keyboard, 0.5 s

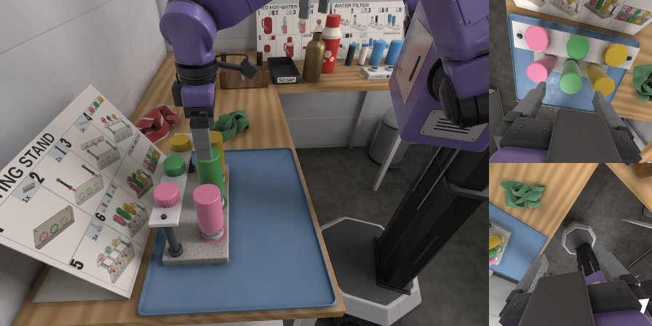R 198 149 838, 0 100 0, 67 0 74, 94. L -82 296 420, -1 100 0, -4 0 100, 92. Camera 529, -1 66 76, 100 1 0

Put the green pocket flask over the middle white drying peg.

L> d89 r19 z2
